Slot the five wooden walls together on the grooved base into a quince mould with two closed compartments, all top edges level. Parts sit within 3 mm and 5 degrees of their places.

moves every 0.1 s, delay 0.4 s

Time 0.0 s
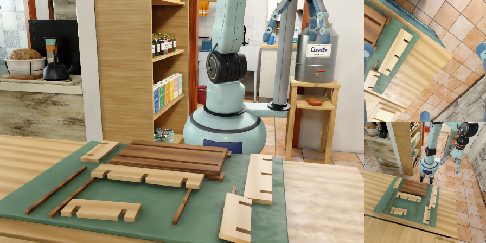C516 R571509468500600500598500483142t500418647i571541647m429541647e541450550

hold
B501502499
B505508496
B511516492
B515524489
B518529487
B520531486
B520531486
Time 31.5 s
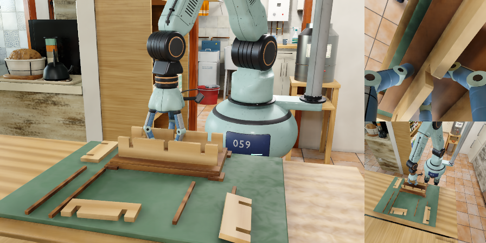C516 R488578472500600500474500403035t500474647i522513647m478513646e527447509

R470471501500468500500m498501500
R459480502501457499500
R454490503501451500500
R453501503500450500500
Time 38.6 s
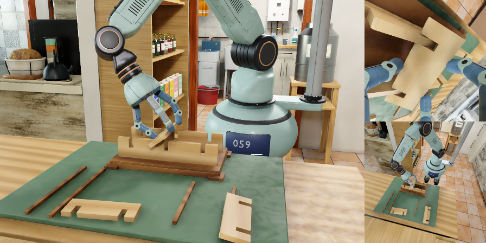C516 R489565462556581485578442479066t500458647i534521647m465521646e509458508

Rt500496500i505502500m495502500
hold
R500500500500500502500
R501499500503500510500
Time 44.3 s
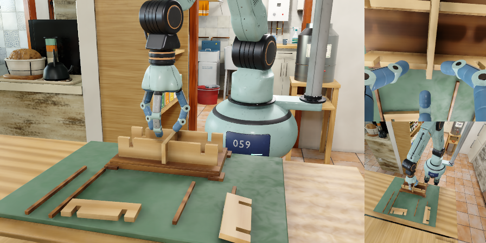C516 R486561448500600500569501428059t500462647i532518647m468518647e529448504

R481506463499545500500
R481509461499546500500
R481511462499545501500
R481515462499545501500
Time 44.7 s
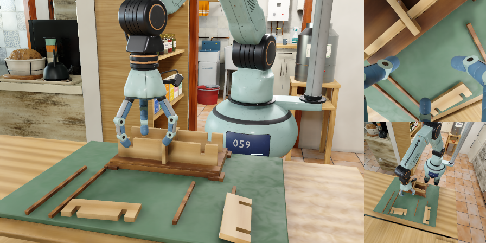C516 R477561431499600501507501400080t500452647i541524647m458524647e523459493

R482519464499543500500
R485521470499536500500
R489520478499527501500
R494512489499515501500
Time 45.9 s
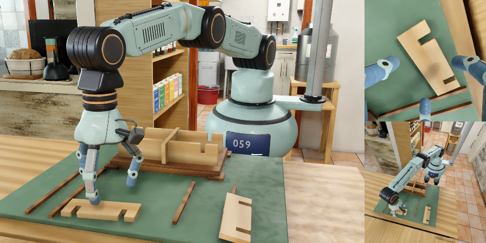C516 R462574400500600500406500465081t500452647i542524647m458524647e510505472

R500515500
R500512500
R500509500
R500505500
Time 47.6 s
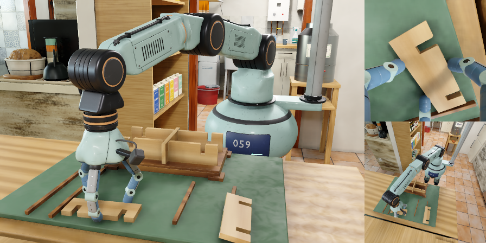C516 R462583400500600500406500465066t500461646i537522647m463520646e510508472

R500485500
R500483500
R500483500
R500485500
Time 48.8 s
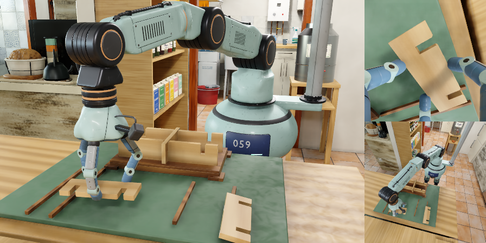C516 R462572400500600500406500465064t500462646i537521647m466519646e510505472

R508478558504541483500
R509484560506542481500
R509490559509541480500
R508494561512541479500
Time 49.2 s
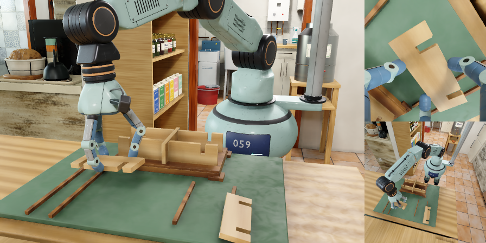C516 R465562413513599497401513498064t500462646i537521647m466519646e510487480

R508499560514540479500
R508502558516538479500
R508505548515530482500
R505506534512521487500
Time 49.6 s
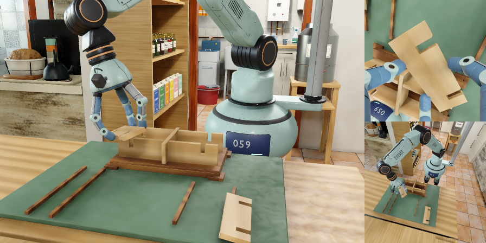C516 R469556439536593491426534557064t500462646i537521647m466519646e508467496

R503505519508512492500
hold
R500500500
hold
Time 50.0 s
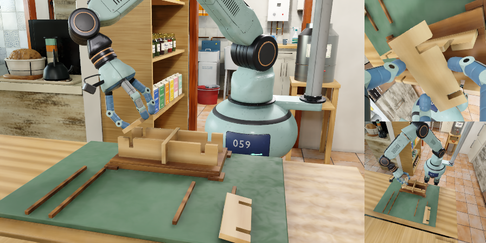C516 R473557463555582486477531592064t500462646i537521647m466519646e503462509

hold
R498503501
R496507501
R494509502501500501500
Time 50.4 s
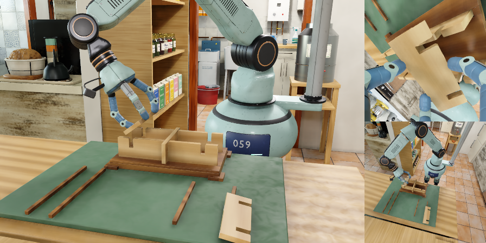C516 R474558464557581486481529594064t500462646i537521647m466519646e502462510

R492509502
R491509503500500500500
R490508503
R491506502
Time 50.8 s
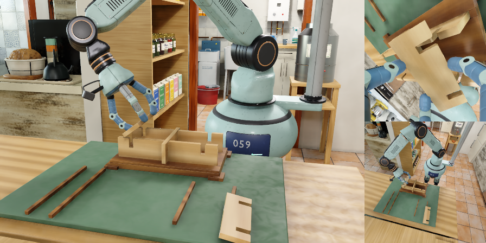C516 R473560464557581486481529594064t500462646i537521647m466519646e501463509

R494505501
R496503501
Rt500502500i495496499m502501500
R499501500t500501500i498499500m501500500
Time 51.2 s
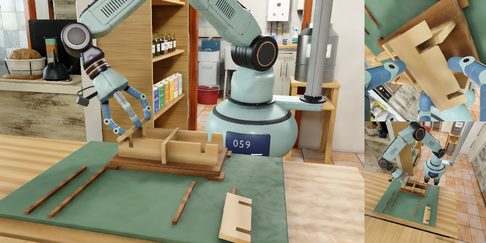C516 R468563466557581487481529594064t500462646i537521647m466519646e498466509

Rt500499500i501501500m499501500
Rt500497500i503501500m497502500
Rt500494500i504502500m495503500
Rt500491500i506503500m493504500
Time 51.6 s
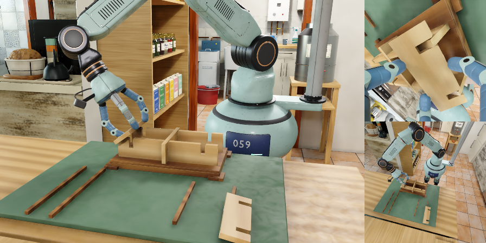C516 R467564466557581487481529594064t500462646i538521647m466519646e497468509

Ri502502500
hold
R500500500500500502500
R501499501502500510500
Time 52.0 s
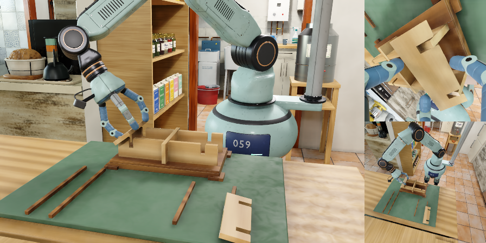C516 R467564466557581487481529594073t500457646i541523647m462522647e497468509

R502498501505501519500t500506500i495497500m505497500
R502497501507501524500t500512500i490494500m510494500
R502498501507500525500t500512500i490494500m510494500
R501499501506500525500t500512500i489494500m510494500
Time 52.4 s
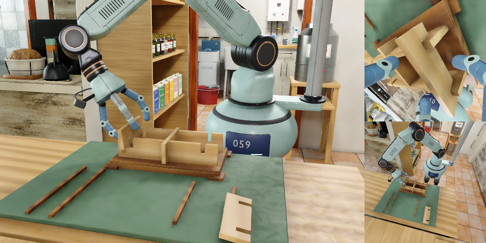C516 R467565466554583487480528594081t500452646i543524647m458524646e497468509

R501499501505500522500t500511500i489494500m511494500
R502499501504500516500t500511500i489494500m511494500
R501499500503500511500t500511500i489494500m511494500
R500500500502500506500t500511500i489494499m511494500
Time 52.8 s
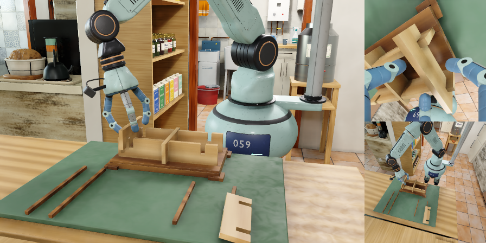C516 R467564467522597495474511596059t500464646i534519647m467519647e510456510

R500500500t500511500i488493499m511494500
Rt500503499i495497498m504498498
Rt500503500i497498500m504498500
Ri497499499m503498499
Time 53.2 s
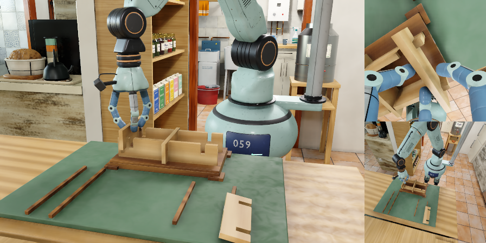C516 R466564467501600500474500596030t500478646i521512647m480512647e520449510

Rt500504499i495497498m506497498
hold
Rt500504498i494496497
Rt500503499m503500499
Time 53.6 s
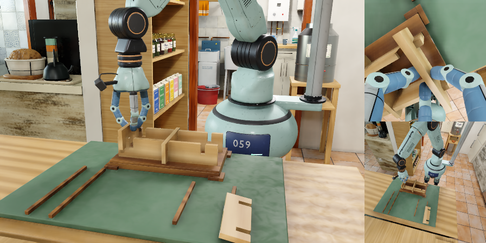C516 R466564467500600500473500596016t500484646i514508647m487508647e520449510

hold
R501500500t500503499i492495496m505500498
R505500499t500506497i488492494m509497496
R509499498t500508496i485491492m512496494
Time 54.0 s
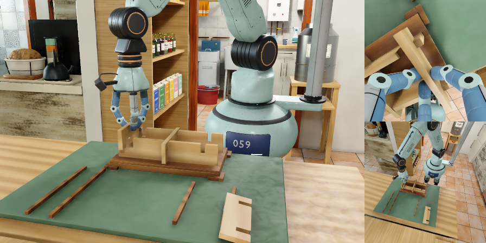C516 R466564467500600500473500596011t500487646i514508646m489505645e520449510

R510499497t500508496i485491491
R508500498i484491491m509500496
R504503499i486491492
R501505499m509502497
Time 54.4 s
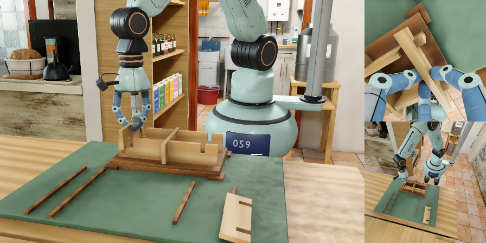C516 R468564467500600500474500596008t500489645i513507646m491503644e521449510

R500508500
R500511500
R500513499t501504498i486488491m509503497
R500514499
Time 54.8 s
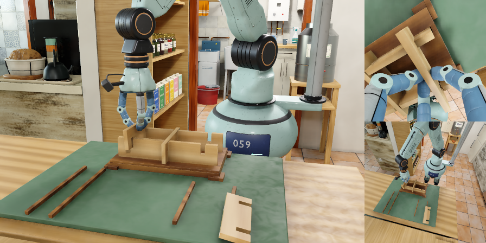C516 R471565466500600500473500596006t500490644i513508646m492502644e522448510

R499513499
R499509500t501503499i488492493m506503498
R499506500500499500500t500501499i496498498m502501499
R499505500t500499500i501501500m499501500
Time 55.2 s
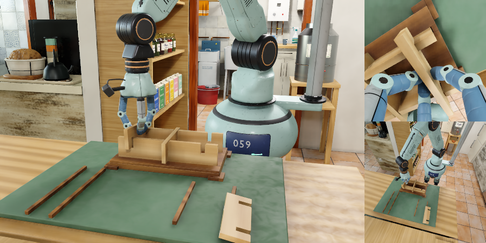C516 R471568466500600500473500596005t500491644i514508646m493502644e521449509

Rt500497500i502502500m497502500
Rt500495500i504502500m496503500
Rt500491502i505503500m491507502
Rt500489502i502502500m490508503
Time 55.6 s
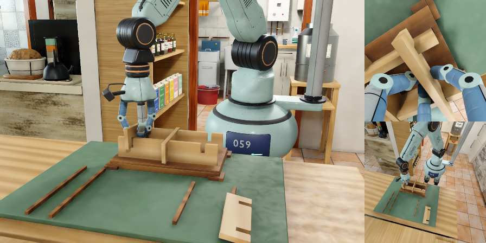C516 R471570466500600500473500596007t500491644i515508647m492502644e520450508

Rt500494502m494505502
Ri499500500
hold
hold
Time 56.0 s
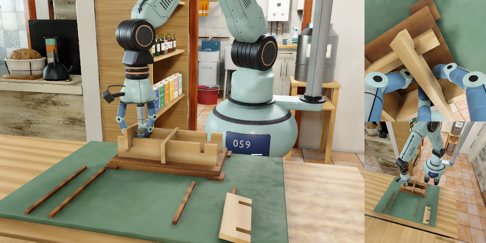C516 R471571466500600500473500596020t500483645i519511647m486507645e520451508

R500495500
R500490500
R500488500
R500489500
R500493500
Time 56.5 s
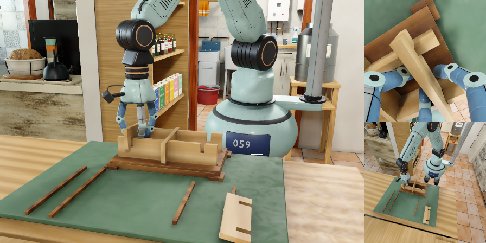C516 R471571466500600500473500596026t500479646i519511647m482510646e520451508

hold
hold
Rt500504500i496497500m503498501
hold
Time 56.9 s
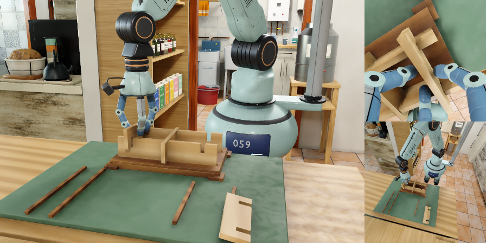C516 R471566466500600500473500596026t500479646i519511647m482510646e522449509

Rt500505500i496497500m504498500
Rt500504500i499500500m505497500
Rt500504501m505498500
Rt500502499i495497498m504498498
Rt500504497i490494495m507496495
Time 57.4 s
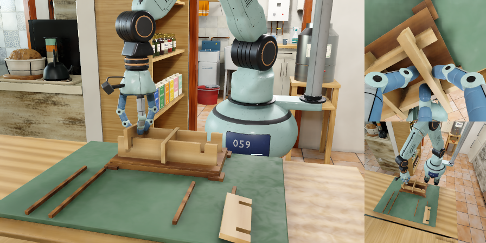C516 R471566466500600500473500596020t500482646i516509647m484509647e522449510

Rt500507495i485491492m510494493
Rt500504498i491495495m506498497
Rm503501499
Ri491494495m502503500
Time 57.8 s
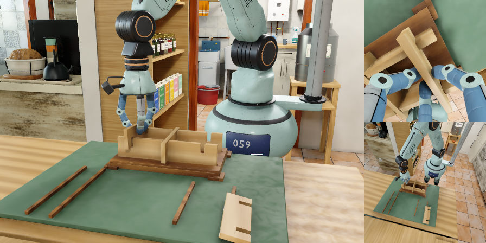C516 R471566466500600500473500596013t500487646i515508647m489506646e522449510

Rt500503498m503502499
Ri490493495
Ri490493494m504502499
hold
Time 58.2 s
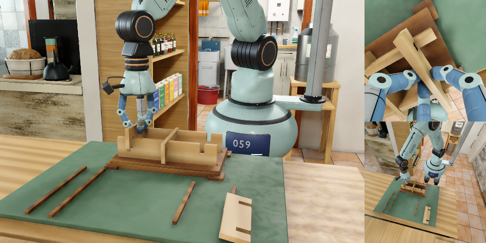C516 R471566466500600500473500596008t500488645i514508646m491503643e522449510

R500499500t500504498i489492494
R500496499502500499500m505502499
R500493498504501499500i489492493
R499495497505501499500i489491493
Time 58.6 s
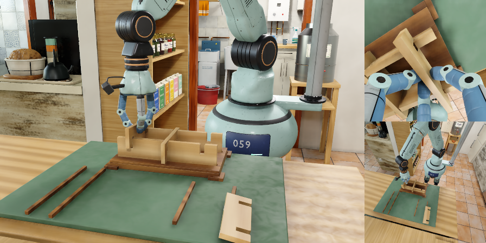C516 R471566466500600500473500596008t500488644i514508646m491503643e522449510

R499498497505500499500i488493494m506498497
Rm507498496
R500500499501500500500t500505497i488493493
R500500500i488493493m507500497
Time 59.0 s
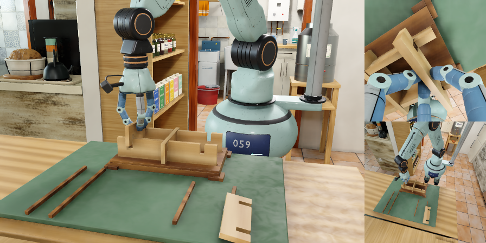C516 R471564466501600504473496596008t500488644i514508646m492503644e522449509

Ri487492493
hold
R500501500499497500500
R500503500498495500500m507501497
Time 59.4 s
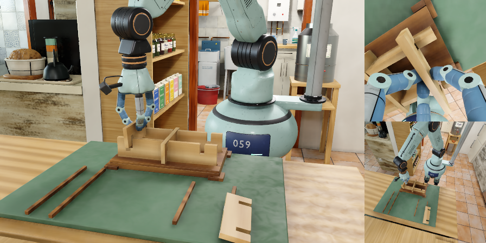C516 R470564465502600508473493596007t500489644i513508646m492501643e521450507

R500505500498496500500t500504498
R500506500
R500508499
R500510499i487491492m507502497
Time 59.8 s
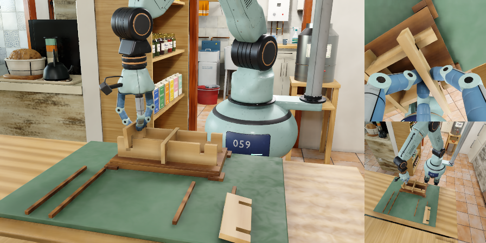C516 R470564465501600507470494595007t500489644i513508646m492501643e521450507

R500511500
R500510500
R500508500
R500507500t500503499i491493495m505501498
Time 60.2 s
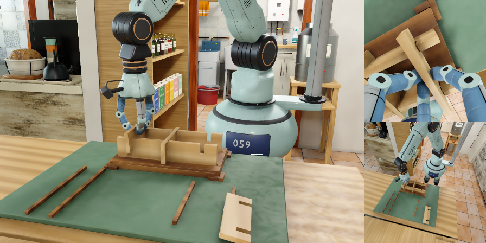C516 R470568465501600506468495595007t500489644i513508646m492501643e520451507

Rt500501500i497498499m502500500
R500502500t500499500i501501500m499501500
Rt500497500i503501500m497502500
Rt500496500i503502500m496502500
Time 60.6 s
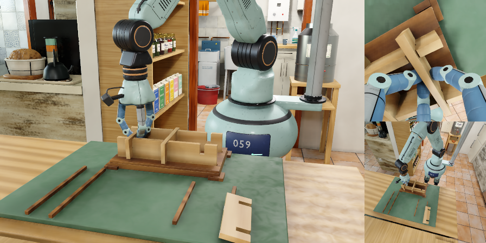C516 R470571465501600506468495595007t500489644i513508646m492501643e519453505

Rm497502500
Rt500498500i501501500
Rt500498501i501500500m497503502
Rt500497501i501500500m497504502
